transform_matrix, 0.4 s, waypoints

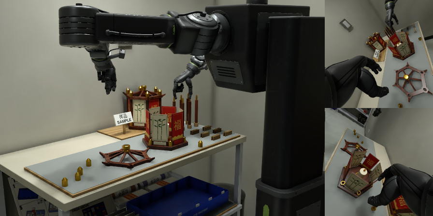R 540 -117 201, -5 3 -100, 42 91 0, 32, tips 13 7 105, 12 67 105, 5 36 62, -8 34 55, -18 33 50. L 450 275 285, 0 0 -100, -76 65 0, 43, tips 12 -11 104, 20 -67 105, 6 -67 105, -8 -34 55, -18 -33 50. Base. Camera -704 883 507, 79 -57 -22, -58 -81 0
right matrix: -0.906 0.420 -0.049 0.540 0.419 0.907 0.028 -0.117 0.057 0.005 -0.998 0.201; gripper: 0.032; thumb: 0.013 0.007 0.105; index: 0.012 0.067 0.105; middle: 0.005 0.036 0.062; ring: -0.008 0.034 0.055; little: -0.018 0.033 0.050
left matrix: -0.654 -0.757 0.002 0.450 -0.757 0.654 -0.005 0.275 0.002 -0.005 -1.000 0.285; gripper: 0.043; thumb: 0.012 -0.011 0.104; index: 0.020 -0.067 0.105; middle: 0.006 -0.067 0.105; ring: -0.008 -0.034 0.055; little: -0.018 -0.033 0.050
base: 0.000 0.000 0.000

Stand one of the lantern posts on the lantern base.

right matrix: -0.726 0.682 -0.091 0.613 0.676 0.732 0.090 -0.182 0.128 0.004 -0.992 0.202; gripper: 0.017; thumb: 0.013 0.016 0.104; index: 0.013 0.055 0.104; ring: -0.008 0.034 0.056; little: -0.018 0.032 0.050
left matrix: -0.654 -0.757 0.002 0.450 -0.757 0.654 -0.004 0.275 0.002 -0.004 -1.000 0.285; thumb: 0.013 -0.012 0.104
